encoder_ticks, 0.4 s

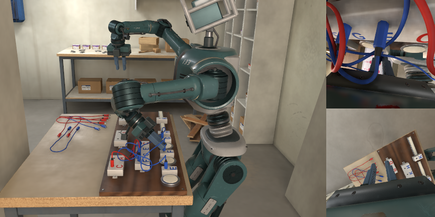R joints 139 54 -124 105 -71 103 -33, 404 -329 1138, -7 -25 -96, -97 25 0, 26. L joints 91 28 -117 113 -55 93 55, 213 153 926, -73 31 -61, -39 -92 0, 11. Torso joints 413. Base. Camera 285 1222 1432, -6 -95 -31, -100 6 3
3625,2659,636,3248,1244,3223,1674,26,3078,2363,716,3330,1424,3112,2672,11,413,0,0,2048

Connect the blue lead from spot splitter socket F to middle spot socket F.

3624,2657,636,3245,1245,3224,1673,26,3064,2361,708,3322,1406,3100,2665,7,412,0,0,2048
